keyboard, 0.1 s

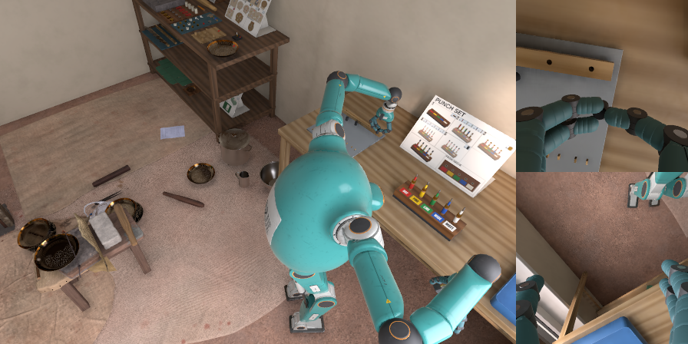R 572 1068 411, 0 100 0, -7 0 100, 126, tips 0 -75 146, 12 74 147, -12 74 147. L 629 1240 1383, -4 100 5, 69 6 -72, 3, tips 0 11 130, 12 -7 130, -12 -11 131. Base. Camera 1306, 0 75 66, 100 0 0

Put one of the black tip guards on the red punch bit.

L> d3 r12 s8 e1 x3 thumb 0 -1 -1
